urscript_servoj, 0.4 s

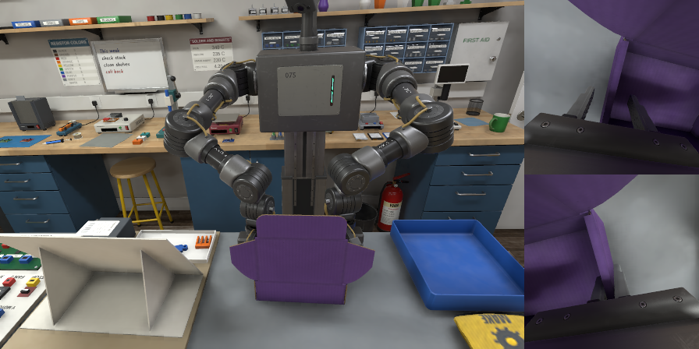R joints 81 18 -112 87 -62 -15 160, 547 -157 24, 15 -1 -99, -2 -100 1, 9. L joints 82 6 -109 80 -67 -13 163, 548 63 46, 14 0 -99, -2 -100 0, 60. Torso joints 891. Base. Camera 1164 -74 673, -88 -9 -47, -7 100 -5
servoj([1.4135, 0.3190, -1.9485, 1.5179, -1.0908, -0.2673, 2.7845]) # right
rq_move(234) # right
servoj([1.4285, 0.1097, -1.8938, 1.4034, -1.1718, -0.2185, 2.8437]) # left
rq_move(116) # left
set_torso([0.891])
set_base([0.000, 0.000, 0.0000])

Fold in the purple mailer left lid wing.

servoj([1.4016, 0.3097, -1.9517, 1.4961, -1.0788, -0.2627, 2.7727]) # right
rq_move(240) # right
servoj([1.5195, 0.3533, -1.8296, 1.7325, -1.1171, -0.3161, 2.7350]) # left
set_base([0.000, 0.000, 0.0003])
